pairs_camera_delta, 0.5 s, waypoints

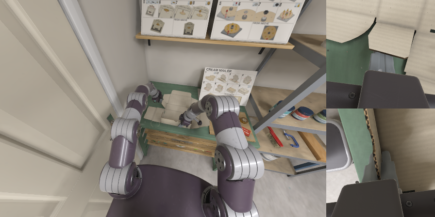R 131 126 828, -29 55 78, 23 -75 62, 7. L -16 -60 966, 38 41 83, -21 91 -36, 0. Base. Camera 733, 0 -66 -75

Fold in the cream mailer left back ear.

R: position x=-1 y=+1 z=+2 rotation rx=-0.2 ry=+0.5 rz=-1.2 grip=-7 | L: position x=+62 y=+14 z=-21 rotation rx=-0.1 ry=+0.1 rz=+0.0 | base forward=+0 left=+0 turn_left=+0.0
